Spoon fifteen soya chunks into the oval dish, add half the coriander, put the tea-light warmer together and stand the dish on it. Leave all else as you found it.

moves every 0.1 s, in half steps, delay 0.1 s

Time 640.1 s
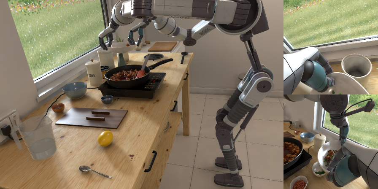C525 R477592666495593465400492494005t521550652i528570654m506580654e588604733 L423592667500597525600498505000t521449652i529428654m506430654e499521551

R410498476501500501500 L410494470e495516518
R413502476 L411498472500498503500e497522525
R415512476500500500500 L414510475e497530531
R417520480500500500500 L415516479e498534535
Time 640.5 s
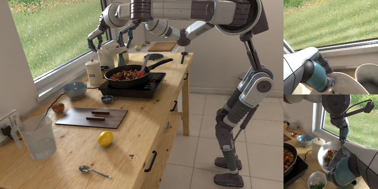C525 R458592660495594465401492493005t521550652i528570654m506580654e574600724 L404593662500597525600499507000t521449652i529428654m506430654e498526556

R422532483 L421528482e498538544
R431536489 L430532485e501540547
R448532492 L446526491e502534542
R463524494 L463520494500498506500e501526533
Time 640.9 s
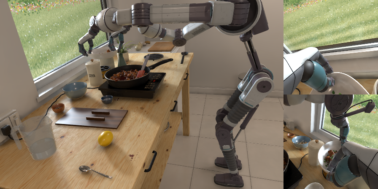C525 R442598657495594465401492493005t521550653i528570654m506580654e566598716 L388599658500597526600498507000t521449652i529428654m506430654e498534566

R483514497 L482510495e498514518
Le499504504
hold
hold
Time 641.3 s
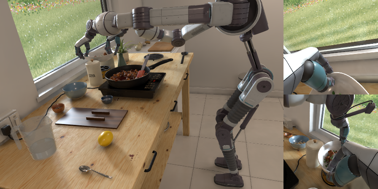C525 R438601656495594465401492493005t521550652i528570654m506580654e565598714 L384601658498597526600500507000t521449652i529428654m506430654e498536569

hold
hold
hold
R501498501
